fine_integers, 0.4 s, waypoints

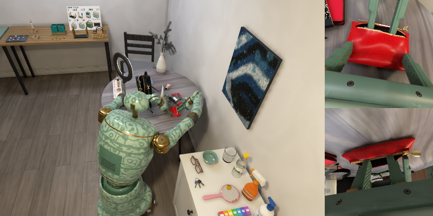R 686 -121 30, -37 58 -73, -84 -54 -1, 29. L 654 -76 20, 42 -64 -64, -84 -54 -1, 93. Base. Camera -612 -643 1306, 65 34 -68, 51 -86 5
68623,-12138,3032,-23089,12593,9088,2942,65383,-7569,1980,22209,-12185,10459,9270,0,0,0

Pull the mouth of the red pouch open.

68698,-12036,2847,-22943,12496,9267,3044,65326,-7422,827,22441,-12383,10161,9492,9,-4,0
